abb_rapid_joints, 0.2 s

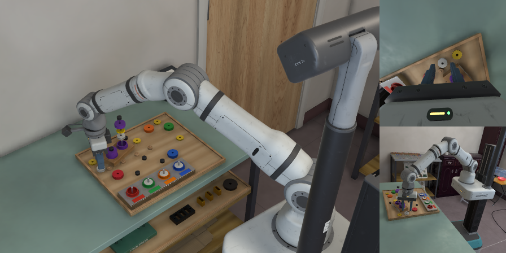R joints -26 58 67 0 55 -48, 673 303 51, 0 0 -100, 96 -27 0, 37. Torso joints 500. Base. Camera -476 750 1161, 64 -45 -63, -57 -82 0
MoveAbsJ [-26.3,57.6,67.1,-0.1,55.3,-48.2], vmax, fine, tool0;
g_MoveTo 37.4;
Set_torso [500.4];
Set_base [0.0,0.0,0.0];

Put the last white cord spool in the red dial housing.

MoveAbsJ [-26.3,57.8,67.2,-0.2,54.8,-48.1], vmax, fine, tool0;
